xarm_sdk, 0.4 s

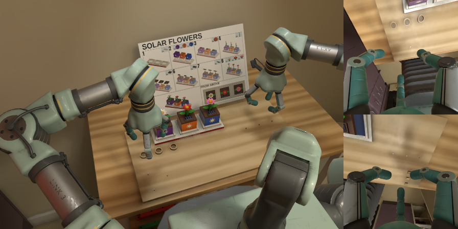R 467 -308 148, 0 0 -100, -34 -94 0, 44, tips 0 -30 132, 26 15 133, -26 15 132. L 412 108 182, 0 0 -100, 32 -95 0, 80, tips 0 48 147, 42 -24 146, -41 -24 146. Base. Camera -115 177 847, 66 -18 -73, -29 -96 -3
right.set_servo_cartesian([467.5, -308.2, 147.6, 180.0, 0.0, -20.0])
right.set_gripper_position(262)
right.move_thumb(0.0, -30.1, 132.3)
right.move_index(25.9, 15.0, 132.5)
right.move_middle(-25.6, 15.0, 132.2)
left.set_servo_cartesian([412.2, 107.6, 182.1, 179.9, -0.1, 18.4])
left.set_gripper_position(480)
left.move_thumb(0.0, 48.3, 146.7)
left.move_index(41.6, -24.0, 146.4)
left.move_middle(-41.4, -24.3, 146.4)
base.move(0.0, 0.0, 0.0)

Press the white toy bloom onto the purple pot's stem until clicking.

finish()
